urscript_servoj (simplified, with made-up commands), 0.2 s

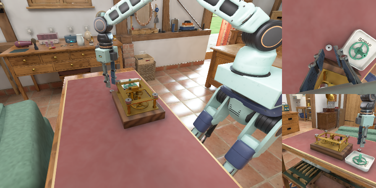R joints 24 56 -12 64 11 60 15, 583 -323 79, 0 -1 -100, -78 -63 0, 34. Torso joints 374. Base. Camera 673 398 428, -29 -81 -52, -94 35 -1
servoj([0.4171, 0.9833, -0.2084, 1.1158, 0.1916, 1.0541, 0.2598])
rq_move(193)
set_torso([0.374])
set_base([0.000, 0.000, 0.0000])

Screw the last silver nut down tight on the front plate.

servoj([0.4567, 0.9918, -0.1266, 1.1193, 0.1088, 1.0292, -0.0864])
